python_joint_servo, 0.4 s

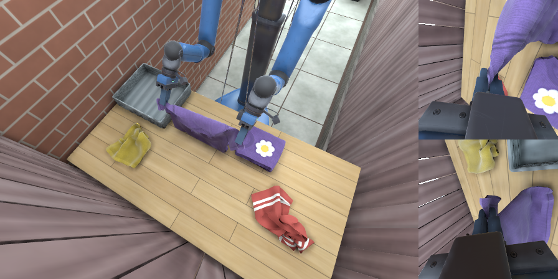R joints -3 16 116 -1 -93 93, 619 -192 243, 64 2 -77, -77 1 -64, 6. L joints -2 20 115 0 -96 -88, 633 198 268, 64 -2 -77, -77 0 -64, 6. Torso joints 702. Base. Camera 958 272 977, -34 -23 -91, -50 86 -3
right.servo_j([-0.051, 0.283, 2.029, -0.015, -1.616, 1.620])
right.gripper.move(0.006)
left.servo_j([-0.034, 0.355, 2.014, -0.004, -1.669, -1.544])
left.gripper.move(0.006)
torso.move(0.702)
base.move(0.000, 0.000, 0.000)

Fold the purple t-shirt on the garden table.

right.servo_j([-0.056, 0.361, 1.815, -0.033, -1.582, 1.619])
right.gripper.move(0.007)
left.servo_j([-0.033, 0.434, 1.764, -0.011, -1.596, -1.550])
left.gripper.move(0.000)
